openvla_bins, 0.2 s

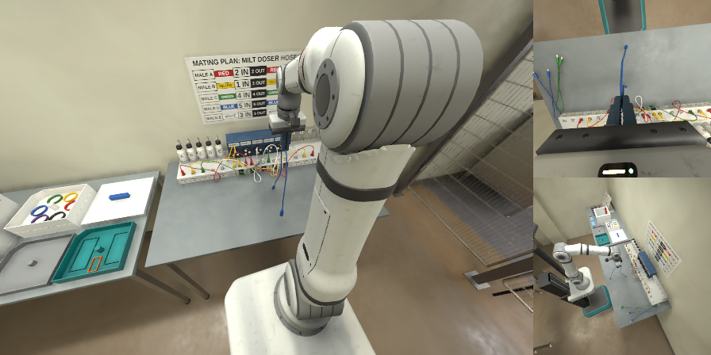R 66 -110 641, 1 68 73, -98 16 -14, 3. Base. Head -17 47. Camera 747, 0 -68 -73

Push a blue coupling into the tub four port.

105 154 149 128 128 128 0 128 128 128 128 128
